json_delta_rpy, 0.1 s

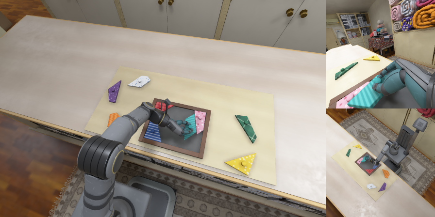R 489 -195 969, 51 -67 -55, -80 -60 0, 7, tips 13 26 104, 13 53 105, 5 38 53. Base. Camera 214 -198 1642, 44 20 -88, 29 -96 -7

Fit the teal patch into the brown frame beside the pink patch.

{"arm": {"position": {"x": 0.2, "y": 0.4, "z": -3.6}, "grip": 0.00, "middle": {"middle_x": 0.0, "middle_y": -0.6, "middle_z": 0.9}}}
